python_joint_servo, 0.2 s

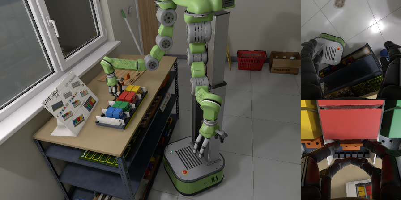R joints 9 9 16 82 126 145 63, 494 -247 95, -7 7 -100, 63 78 1, 39, tips 18 -27 146, 18 28 146, -18 5 139, -18 -5 139. L joints 68 -20 50 83 119 149 -114, 212 528 143, 0 0 -100, 97 26 0, 126, tips 18 74 147, 18 -74 147, -18 -74 147, -18 74 147. Torso joints 827. Base. Camera 667 1171 957, -24 -79 -56, -93 35 -10
right.servo_j([0.155, 0.166, 0.278, 1.424, 2.191, 2.533, 1.108])
right.gripper.move(0.039)
right.move_thumb(0.018, -0.027, 0.146)
right.move_index(0.018, 0.028, 0.146)
right.move_middle(-0.018, 0.005, 0.139)
right.move_ring(-0.018, -0.005, 0.139)
left.servo_j([1.196, -0.342, 0.874, 1.444, 2.079, 2.602, -1.996])
left.gripper.move(0.126)
left.move_thumb(0.018, 0.074, 0.147)
left.move_index(0.018, -0.074, 0.147)
left.move_middle(-0.018, -0.074, 0.147)
left.move_ring(-0.018, 0.074, 0.147)
torso.move(0.827)
base.move(0.000, 0.000, 0.000)

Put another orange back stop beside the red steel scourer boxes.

right.servo_j([0.156, 0.173, 0.259, 1.421, 2.217, 2.500, 1.131])
right.gripper.move(0.024)
right.move_thumb(0.018, 0.007, 0.132)
right.move_index(0.018, -0.018, 0.123)
right.move_middle(-0.018, -0.013, 0.129)
right.move_ring(-0.018, 0.013, 0.129)
